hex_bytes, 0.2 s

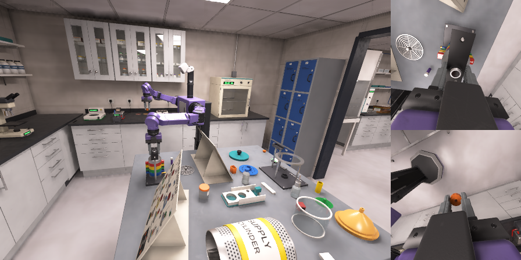R -473 334 1630, 0 100 0, -100 0 -7, 26. L -241 465 926, 0 100 0, -97 0 -24, 41. Base. Camera 646, 1 32 95, 100 -4 0

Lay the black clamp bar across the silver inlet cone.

800800800800800800D0280480583B800800800A4F800800800
